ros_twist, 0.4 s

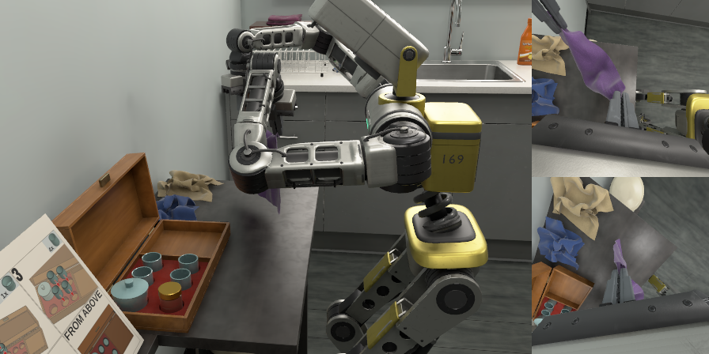R 445 -233 1035, 0 0 -100, -70 -72 0, 2. L 335 -113 1034, -7 -48 -88, -99 15 0, 2. Base. Camera 178 1212 1452, 13 -91 -38, -99 -13 -3

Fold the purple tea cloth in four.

right_twist: {linear: {x: -0.093, y: 0.101, z: 0.049}, angular: {x: -0.01, y: -0.01, z: -0.57}}
right_gripper: {position: 0.001}
left_twist: {linear: {x: -0.027, y: 0.147, z: 0.050}, angular: {x: 0.12, y: -0.04, z: -0.42}}
left_gripper: {position: 0.000}
cmd_vel: {linear: {x: 0.000, y: 0.000}, angular: {z: 0.000}}
